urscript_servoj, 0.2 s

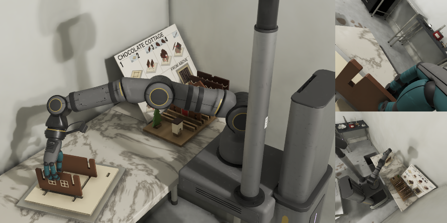R joints -32 67 11 37 28 69 -82, 464 426 97, -2 0 -100, -34 94 0, 4, tips 12 31 105, 19 48 105, 4 48 105. Torso joints 582. Base. Camera -429 988 946, 53 -66 -53, -79 -61 -3
servoj([-0.5570, 1.1719, 0.2001, 0.6446, 0.4801, 1.2001, -1.4336])
rq_move(242)
set_thumb([0.012, 0.031, 0.105])
set_index([0.019, 0.048, 0.105])
set_middle([0.004, 0.048, 0.105])
set_torso([0.582])
set_base([0.000, 0.000, 0.0000])

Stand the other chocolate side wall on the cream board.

servoj([-0.5550, 1.1833, 0.2015, 0.6506, 0.4837, 1.1863, -1.4335])
rq_move(255)
set_thumb([0.013, 0.038, 0.102])
set_index([0.018, 0.044, 0.104])
set_middle([0.004, 0.044, 0.103])
